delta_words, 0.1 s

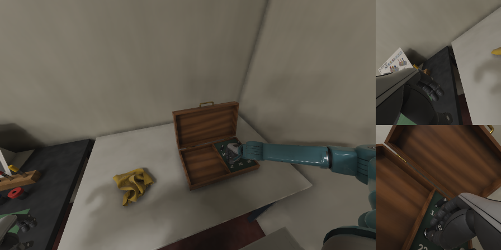R 229 580 405, 0 100 0, -14 0 99, 10, tips 16 35 124, 23 58 125, 7 62 125. L -479 495 75, -6 100 7, 64 9 -77, 36, tips 15 -21 124, 24 -72 125, 6 -72 125. Base. Camera 1441, 0 64 77, 100 0 0

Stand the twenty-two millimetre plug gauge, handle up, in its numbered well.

R close 10t500500500m500500500 L right 0 open 8t500503500i500497500m501497500 B500500500
